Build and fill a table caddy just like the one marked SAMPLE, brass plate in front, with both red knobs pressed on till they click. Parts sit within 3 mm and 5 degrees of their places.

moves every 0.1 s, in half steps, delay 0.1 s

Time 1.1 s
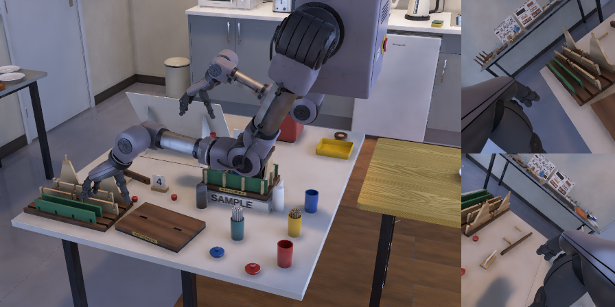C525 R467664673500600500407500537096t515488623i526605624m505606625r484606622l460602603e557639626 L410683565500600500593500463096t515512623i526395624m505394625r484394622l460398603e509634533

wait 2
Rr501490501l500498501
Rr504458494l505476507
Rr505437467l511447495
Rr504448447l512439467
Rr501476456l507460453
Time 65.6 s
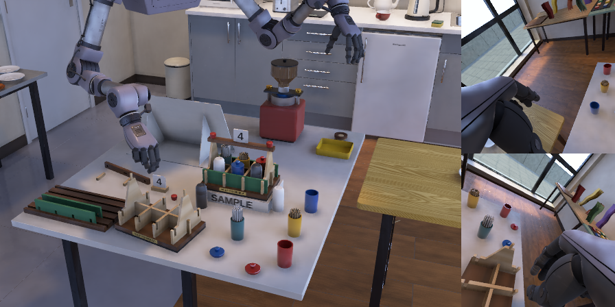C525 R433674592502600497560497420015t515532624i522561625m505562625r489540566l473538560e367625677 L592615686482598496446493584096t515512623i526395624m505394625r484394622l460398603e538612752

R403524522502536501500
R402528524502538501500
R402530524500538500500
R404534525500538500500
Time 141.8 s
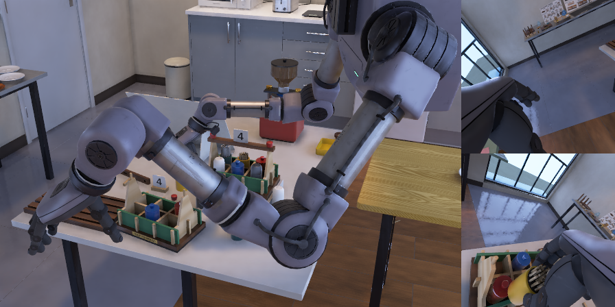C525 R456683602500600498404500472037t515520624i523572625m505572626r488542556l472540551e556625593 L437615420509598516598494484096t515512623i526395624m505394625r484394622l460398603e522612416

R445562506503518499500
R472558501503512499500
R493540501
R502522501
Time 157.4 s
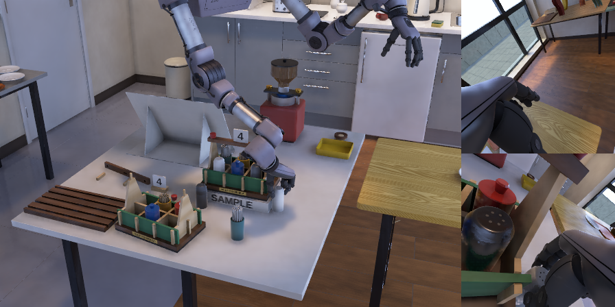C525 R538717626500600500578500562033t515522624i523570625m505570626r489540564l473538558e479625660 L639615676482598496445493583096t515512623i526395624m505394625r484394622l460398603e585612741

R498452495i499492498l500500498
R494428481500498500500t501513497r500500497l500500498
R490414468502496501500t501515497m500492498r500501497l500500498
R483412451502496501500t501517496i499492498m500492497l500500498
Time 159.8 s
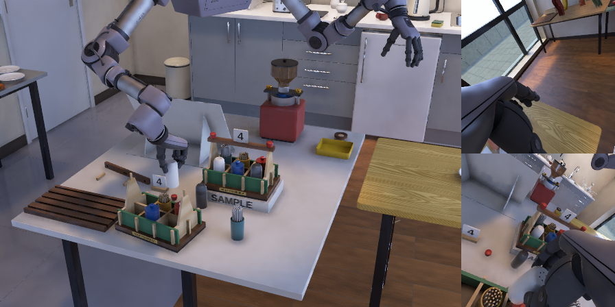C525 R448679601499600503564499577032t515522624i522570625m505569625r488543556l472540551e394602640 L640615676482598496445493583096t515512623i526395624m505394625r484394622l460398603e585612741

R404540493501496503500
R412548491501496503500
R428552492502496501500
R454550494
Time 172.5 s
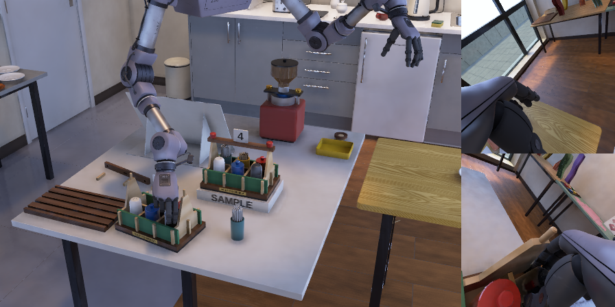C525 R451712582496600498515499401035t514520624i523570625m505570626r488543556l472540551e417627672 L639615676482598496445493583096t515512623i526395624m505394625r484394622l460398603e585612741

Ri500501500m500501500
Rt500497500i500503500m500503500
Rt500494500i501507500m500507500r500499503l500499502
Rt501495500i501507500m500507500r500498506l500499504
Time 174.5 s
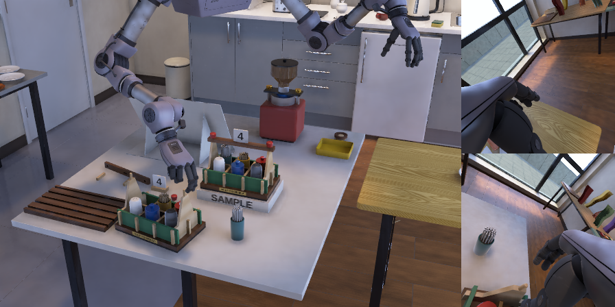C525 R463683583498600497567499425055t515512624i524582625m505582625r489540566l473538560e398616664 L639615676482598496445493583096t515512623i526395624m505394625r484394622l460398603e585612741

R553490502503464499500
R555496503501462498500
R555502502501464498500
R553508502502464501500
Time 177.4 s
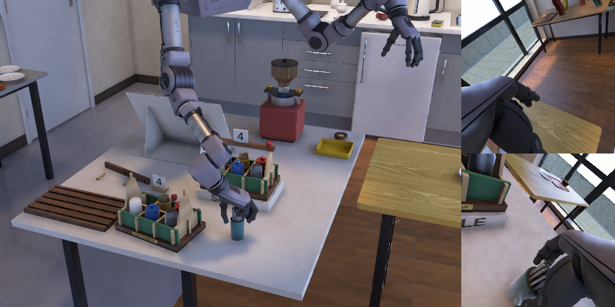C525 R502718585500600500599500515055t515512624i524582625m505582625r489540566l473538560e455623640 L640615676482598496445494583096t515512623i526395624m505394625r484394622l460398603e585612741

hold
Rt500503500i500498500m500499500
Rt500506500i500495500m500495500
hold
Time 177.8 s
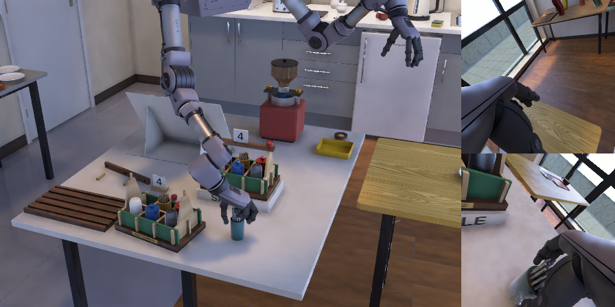C525 R502718585500600500599500514053t515514624i524581625m505582625r489540566l473538560e455623640 L639615676482598496445493583096t515512623i526395624m505394625r484394622l460398603e585612741

Rt500505500i500495500m500496500
Rt500504500i500495500m500496500
Rt500504500m500496500
Rt500504500i500496500m500496500
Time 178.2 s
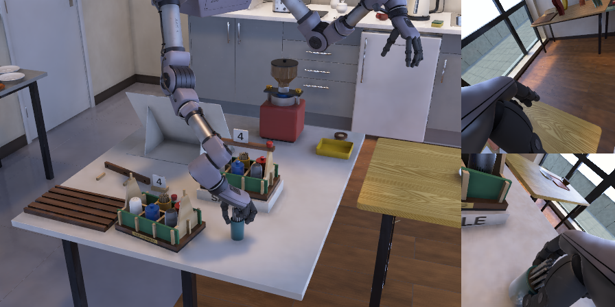C525 R502718585500600500599500514041t515519625i523575625m505576625r489540566l473538560e455623640 L639615676482598496445493583096t515512623i526395624m505394625r484394622l460398603e585612741

Rt500499500i500501500m500496500
Rt500503499i500499500m500499500
Rt501510498i500496499m500497499r500500498l500500498
Rt501517497i499492499m500495499r500500497
Rm500493498l500500497
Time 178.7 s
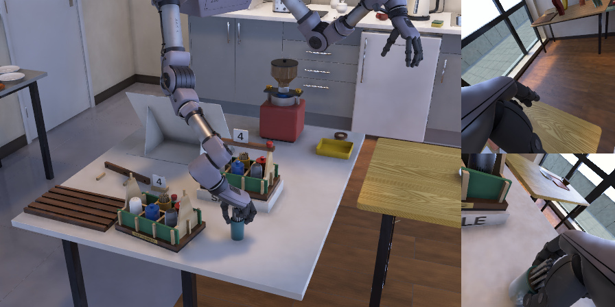C525 R502718585500600500599500514039t515520624i523574625m505574625r489540565l473538559e455623640 L639615676482598496445493583096t515512623i526395624m505394625r484394622l460398603e585612741

R500496500t501516497i499492499r500500497
R498476499500496500500i499491499m500492498r500500497l500500498
R495454502500488500500l500500498
R481434506500478500500t502516496i499491498r500500497l500500498
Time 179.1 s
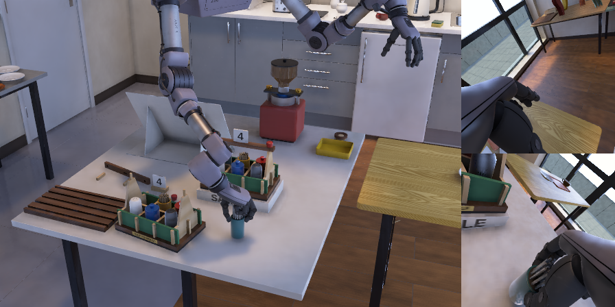C525 R502715585500600500599500517037t514521624i523573626m505574625r489540561l473538556e454624641 L640615676482598496445493583096t515512623i526395624m505394625r484394622l460398603e585612741

R469424511500470500500t502517496m500492498l500500498
R456426516500464500500
R447436520503462499500r500501498l500501498
R441446523503462499500
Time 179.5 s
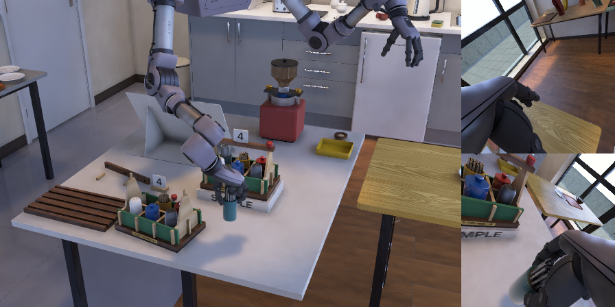C525 R495699588500600499592501538037t514521624i523573625m505574625r489540559l473538554e442625644 L640615676482598496445493583096t515512623i526395624m505394625r484394622l460398603e585612741

R437452522502464501500
R437460522502464501500r500501499l500501499
R439464522503464499500
R435468525503462499500
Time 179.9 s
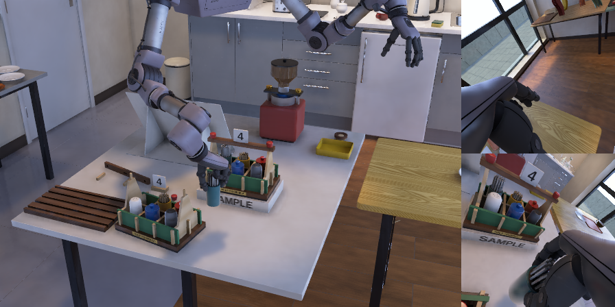C525 R481690593500600499579501562037t514521624i523573625m505574625r488542557l473539552e428623644 L640615676482598496445493583096t515512623i526395624m505394625r484394622l460398603e585612741

R433474524502462501500t503517496r500501499l500501499
R433476524502462501500
R433478524502464501500
R432482523502464501500
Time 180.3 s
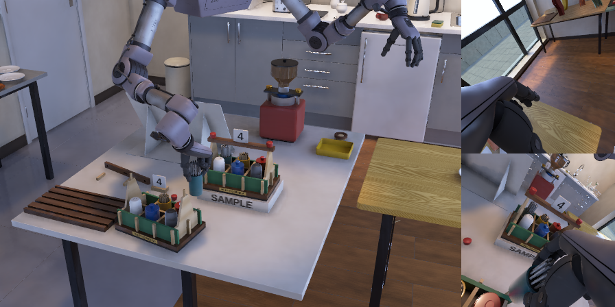C525 R467684598500600499558501581037t515522624i523573625m505574625r488543556l472540551e417619643 L640615676482598496445493583096t515512623i526395624m505394625r484394622l460398603e585612741

R432488523502464501500
R431490525502462501500
R428494526502462501500
R427500528502464501500
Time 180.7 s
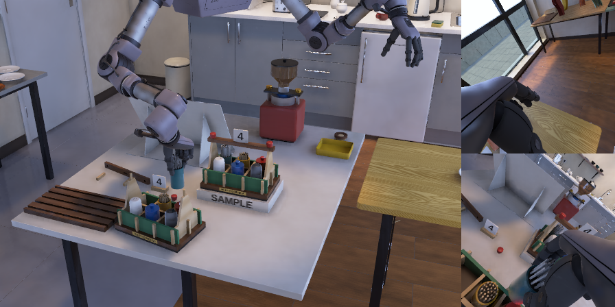C525 R452681604499600499534501594037t515522624i523573625m505574625r488543556l472540551e406613643 L639615676482598496445493583096t515512623i526395624m505394625r484394622l460398603e585612741

R427506528502466501500
R426518529502464501500
R428530526500464500500t501516496
R442546522500466500500
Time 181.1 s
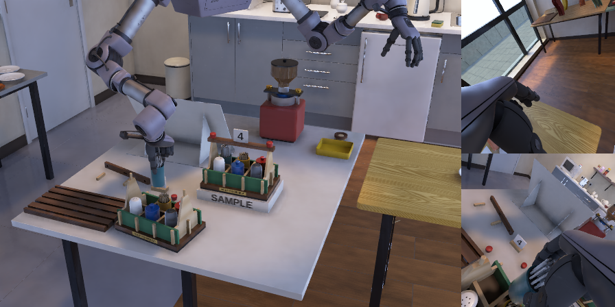C525 R437684610500600500508500600037t515522624i523573625m505574625r488543556l472540551e397608646 L639615676482598496445493583096t515512623i526395624m505394625r484394622l460398603e585612741

R452560518499468502500
R474560511499476502500
R491546504499486502500
R500524500499494502500
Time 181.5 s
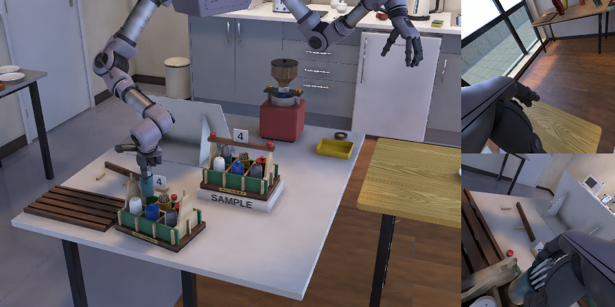C525 R428695613500600500487500599037t515521624i523573625m505574625r488543556l472540551e400613653 L639615676482598496445493583096t515512623i526395624m505394625r484394622l460398603e585612741

hold
R501500498
R501500498500500500500
hold
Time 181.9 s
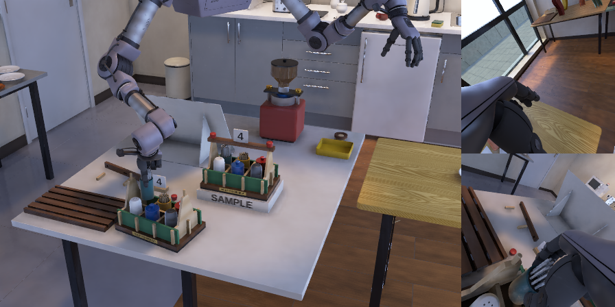C525 R428697613499600499486500599037t515521624i523573625m505574625r488543556l472540551e403616654 L639615676482598496445493583096t515512623i526395624m505394625r484394622l460398603e585612741

R500502500
R499510497503500499500
R500520496
R501526498
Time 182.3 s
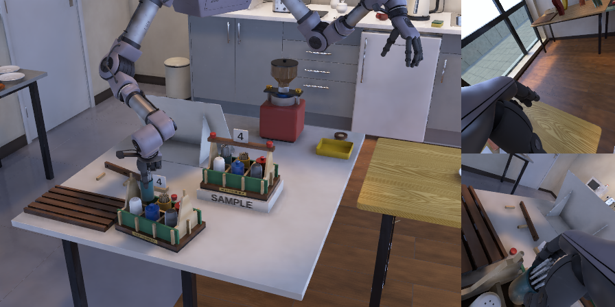C525 R428699613500600501485499599037t515521624i523573625m505574625r488543556l472540551e405617653 L639615676482598496445493583096t515512623i526395624m505394625r484394622l460398603e585612741

R500532500
R500540500
R501544498
R500540500500500500500
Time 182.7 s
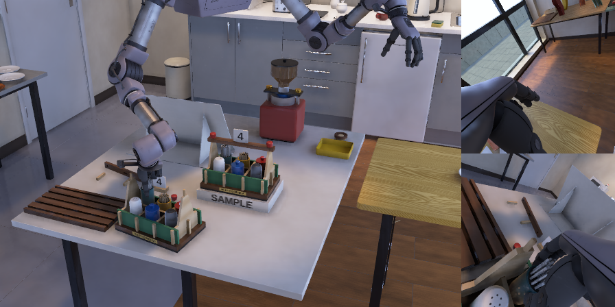C525 R428707612500600501486499599037t515521624i523573625m505574625r488543556l472540551e411620654 L639615676482598496445493583096t515512623i526395624m505394625r484394622l460398603e585612741

R500534500
R500520500
hold
hold
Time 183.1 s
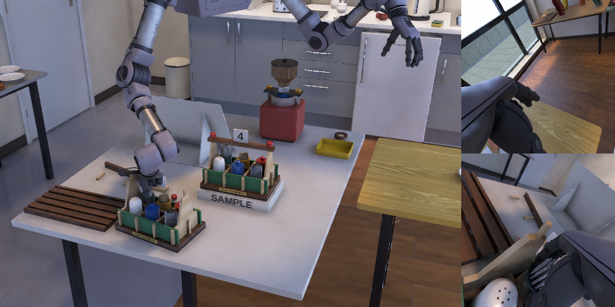C525 R428713612500600501485499599037t515522624i523573625m505574625r488543556l472540551e417623653 L639615676482598496445494583096t515512623i526395624m505394625r484394622l460398603e585612741

hold
Rt501508499i500495499m500495499
Rt501500500i500500501m500499500
Rt500499500i500501500m500501500
Ri500501500
Rt500499500m500501500
Ri500501500m500501500
Rt500496500i500504500m500504500
Rm500504500
Rm500502500r500499502l500499501
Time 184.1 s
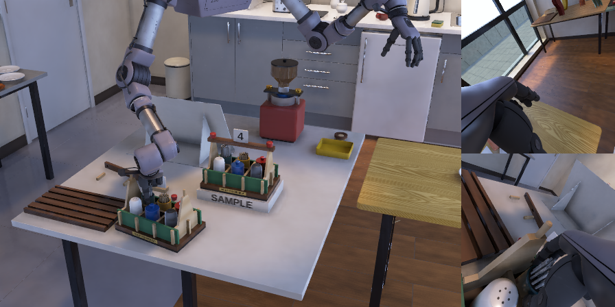C525 R428713612500600501485499599045t515517624i523577625m505577625r488543556l472540551e417623653 L639615676482598496445493583096t515512623i526395624m505394625r484394622l460398603e585612741

Rr500499505l500499504
R500490500t500499500r500497506
R500472500r500498506l500499505
R498450499r500499505l500499504
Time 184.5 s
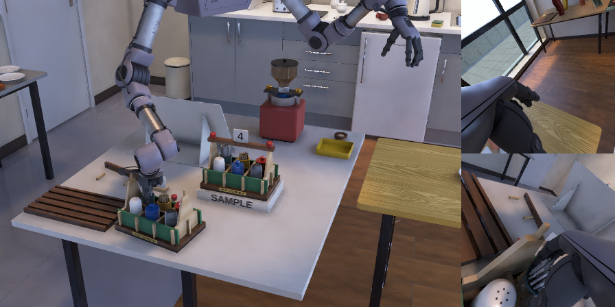C525 R428711612500600501485499599048t515515624i523579625m505579625r489541561l473539555e417623653 L640615676482598496445493583096t515512623i526395624m505394625r484394622l460398603e585612741

R498432499r500500504l500499504
R498418499
R498408499
R498406499
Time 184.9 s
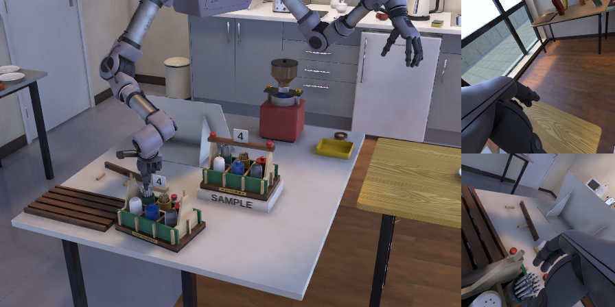C525 R428696612499600500485500599049t515515624i523579625m505579625r489540566l473538559e405617653 L640615676482598496445493583096t515512623i526395624m505394625r484394622l460398603e585612741

R500410500
R500424500
R500444500
R502468501
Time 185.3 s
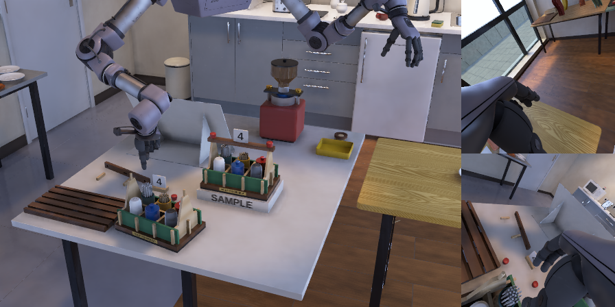C525 R428678612499600500485500599049t515515624i523579625m505579625r489540566l473538559e390602646 L639615676482598496445493583096t515512623i526395624m505394625r484394622l460398603e585612741

R500486500
hold
R500500500
hold
B497498500
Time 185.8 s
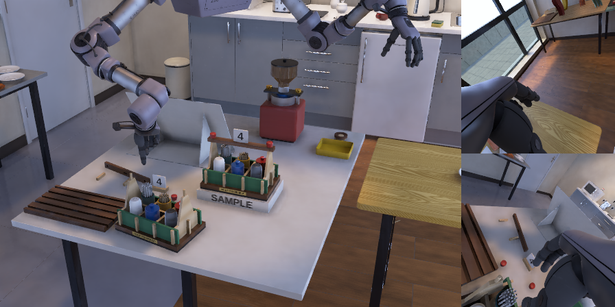C525 R428675612500600501485499599049t515515624i523579625m505579625r489540566l473538559e387596643 L639615676482598496445493583096t515512623i526395624m505394625r484394622l460398603e585612741

B489493502
B477486504
B465479506
B456473507
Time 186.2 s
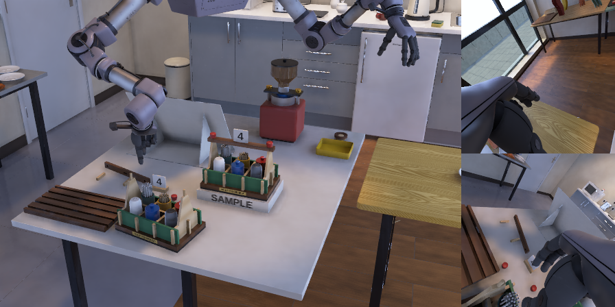C525 R424675613500600501485499599049t515515624i523579625m505579625r489540566l473538559e383596644 L635615678482598496445494583096t515512623i526395624m505394625r484394622l460398603e579612743

B451469508
B448467508
B450468508
B453471507
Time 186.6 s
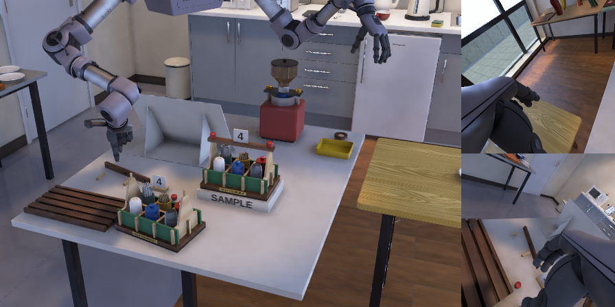C525 R403675619499600501483499598049t515515624i523579625m505579625r489540566l473538559e361596648 L612615688482598496443493582096t515512623i526395624m505394625r484394622l460398603e556612752

B460475506
B470482505
B483489503
hold
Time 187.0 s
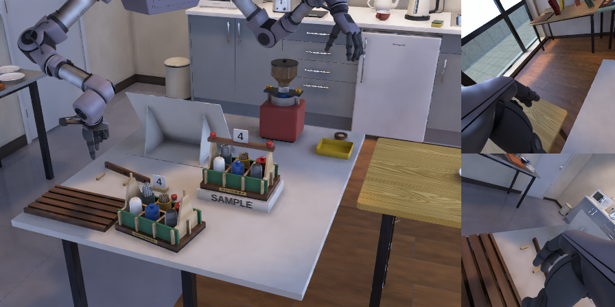C525 R384675623499600501481499598049t515515624i523579625m505579625r489540566l473538559e343596651 L592616696482598495441493581096t515512623i526395624m505394625r484394622l460398603e535612759

hold
hold
hold
hold
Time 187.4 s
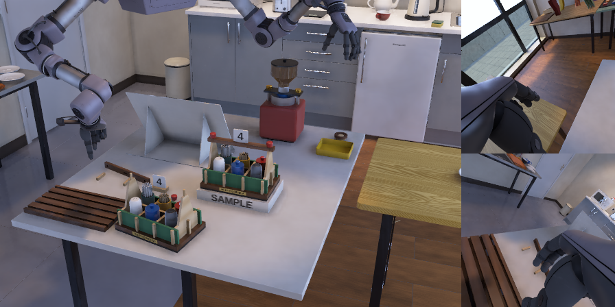C525 R384675623500600501481499598049t515515624i523579625m505579625r489540566l473538559e341596652 L592615696483598495441494581096t515512623i526395624m505394625r484394622l460398603e534612759

hold
R503496520500506500500t500501500i500499500m500499500
R508494542500512500500t500504500i500496500m500496500
R510506568500518500500t500505500i500495500m500495500
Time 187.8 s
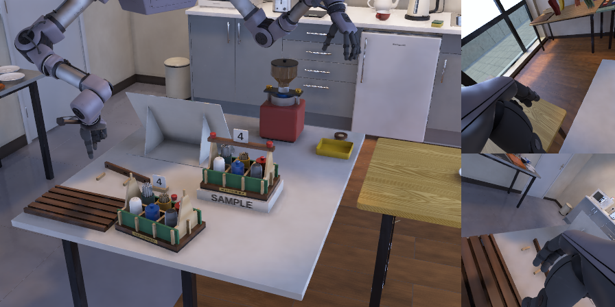C525 R384675624500600501482499598048t515515624i523579625m505578625r489540566l473538559e340595652 L592615696483598495441494581096t515512623i526395624m505394625r484394622l460398603e534612759

R517522585500522500500i500495500m500495500
R518534592500528500500t500501500i500499500m500499500
R518542595501530498500t501506499i500497499m500497499r500500499l500500499
R516544591501530498500t500501500i500499500m500499500r500500501l500500501
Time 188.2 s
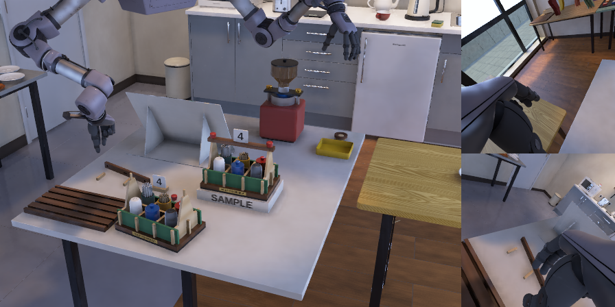C525 R387679641499600501499499600039t515520624i523574625m505573625r489540566l473538559e335593659 L592615696482598495441493581096t515512623i526395624m505394625r484394622l460398603e534612759

R518548592500532500500t500503500i500497500m500498500r500500499l500499500
R516550587500532500500t501508499i500495500m500495499r500500498l500500498
R516554587498534499500t500499500i500500501m500501500r500500501l500499500
R514558586498534499500i500502500r500500501l500500501
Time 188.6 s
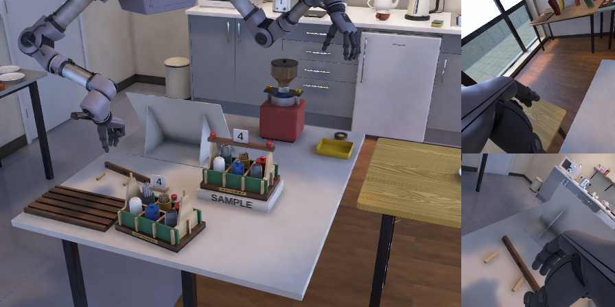C525 R390689660500600501522499598032t515524624i523571625m505571625r489540565l473537559e334602678 L592615696483598495441494581096t515512623i526395624m505394625r484394622l460398603e534612759

R515558584500530500500m500503501
R515562580500530500500t500498501
R515568575498530499500
R510572564498526499500
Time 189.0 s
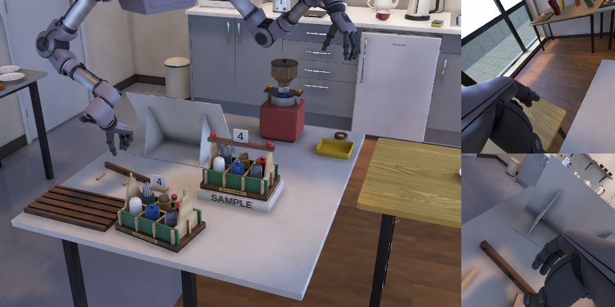C525 R394702678500600501545500590036t515521624i523572625m505572625r489540566l473537560e340609702 L592615696483598495441494581096t515512623i526395624m505394625r484394622l460398603e534612759

R509570552500522500500
R507560531500516500500
R503544513
R499524502500502500500
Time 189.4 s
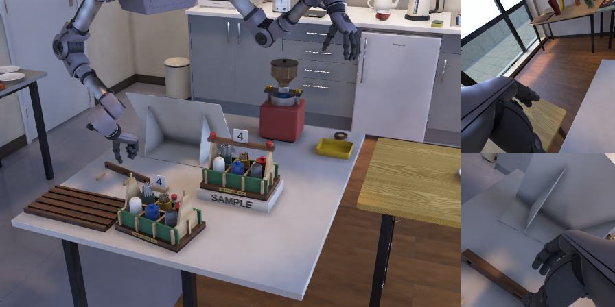C525 R396717689500600500559500581036t515521625i523573625m505572625r489540566l473537560e349614714 L592615696483598495441493581096t515512623i526395624m505394625r484394622l460398603e534612759

hold
hold
hold
R502516501
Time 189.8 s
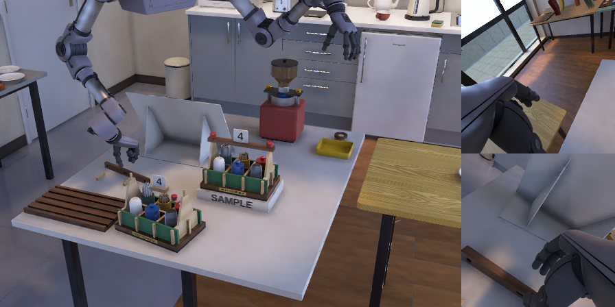C525 R396720690500600500560500580036t515521625i523573625m505572625r489540566l473537560e351615713 L592615696483598495441493581096t515512623i526395624m505394625r484394622l460398603e534612759

R504532500
R505538503
R506532505
R506518510
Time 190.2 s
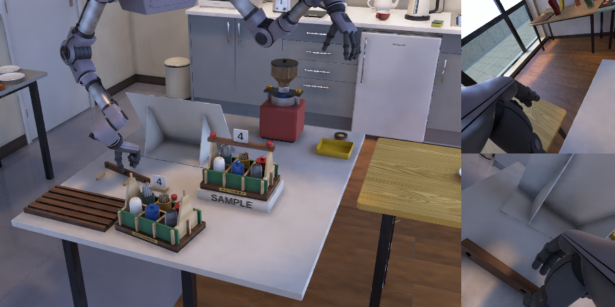C525 R396726690500600501560500580036t515521625i523573625m505572625r489540566l473537560e355618713 L592615696483598495441494581096t515512623i526395624m505394625r484394622l460398603e534612759

R511502514
R510492516
R509486514
R503480504
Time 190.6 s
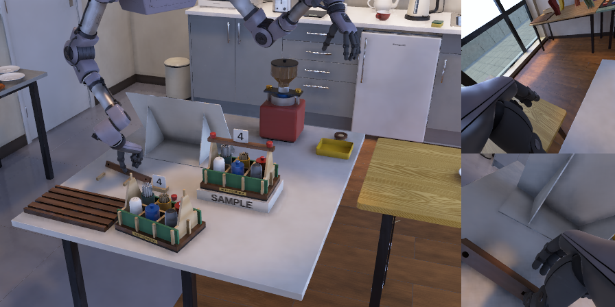C525 R398727693500600500560500580036t515521625i523573625m505572625r489540566l473537560e357619715 L592615696483598495441493581096t515512623i526395624m505394625r484394622l460398603e534612759

R494476495
R492484494
R496494498
hold
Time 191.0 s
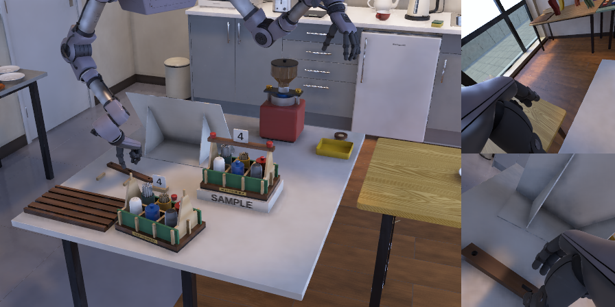C525 R398723693500600500560500580036t515521625i523573625m505572625r489540566l473537560e355617716 L591615696482598495441493581096t515512623i526395624m505394625r484394622l460398603e534612759

hold
R496518495498500499500
R495534493
R498538495
